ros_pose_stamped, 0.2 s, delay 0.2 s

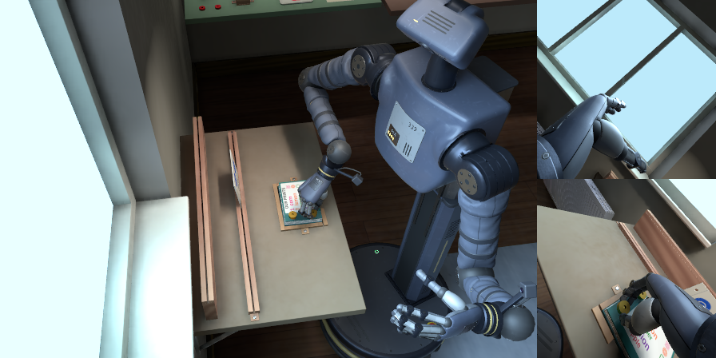R 304 -134 44, 0 0 -100, 97 24 0, 17, tips 10 32 123, 24 63 124, 6 64 124, -10 40 58, -21 39 53. L 391 380 444, 48 -87 13, -83 -50 -26, 96, tips 15 12 123, 21 -106 124, 4 -106 125, -13 -107 122, -28 -104 102. Camera 826 687 1313, -27 -60 -75, -90 43 -2
right_pose: {position: {x: 0.3041, y: -0.1340, z: 0.0441}, orientation: {x: -0.618, y: -0.786, z: 0.000, w: 0.000}}
right_gripper: {position: 0.0170}
right_thumb: {thumb_x: 0.0098, thumb_y: 0.0316, thumb_z: 0.1231}
right_index: {index_x: 0.0237, index_y: 0.0631, index_z: 0.1242}
right_middle: {middle_x: 0.0062, middle_y: 0.0640, middle_z: 0.1243}
right_ring: {ring_x: -0.0097, ring_y: 0.0404, ring_z: 0.0581}
right_little: {little_x: -0.0212, little_y: 0.0392, little_z: 0.0530}
left_pose: {position: {x: 0.3914, y: 0.3802, z: 0.4439}, orientation: {x: 0.520, y: -0.408, z: 0.692, w: 0.291}}
left_gripper: {position: 0.0960}
left_thumb: {thumb_x: 0.0150, thumb_y: 0.0120, thumb_z: 0.1231}
left_index: {index_x: 0.0211, index_y: -0.1056, index_z: 0.1242}
left_middle: {middle_x: 0.0039, middle_y: -0.1062, middle_z: 0.1253}
left_ring: {ring_x: -0.0126, ring_y: -0.1069, ring_z: 0.1215}
left_little: {little_x: -0.0282, little_y: -0.1044, little_z: 0.1022}

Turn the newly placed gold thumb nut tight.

right_pose: {position: {x: 0.3060, y: -0.1341, z: 0.0444}, orientation: {x: -0.692, y: -0.721, z: 0.000, w: -0.002}}
right_gripper: {position: 0.0023}
right_thumb: {thumb_x: 0.0226, thumb_y: 0.0585, thumb_z: 0.1121}
right_index: {index_x: 0.0217, index_y: 0.0540, index_z: 0.1212}
right_middle: {middle_x: 0.0058, middle_y: 0.0529, middle_z: 0.1191}
right_ring: {ring_x: -0.0097, ring_y: 0.0417, ring_z: 0.0562}
right_little: {little_x: -0.0211, little_y: 0.0402, little_z: 0.0515}
left_pose: {position: {x: 0.3920, y: 0.3802, z: 0.4435}, orientation: {x: 0.520, y: -0.407, z: 0.692, w: 0.292}}
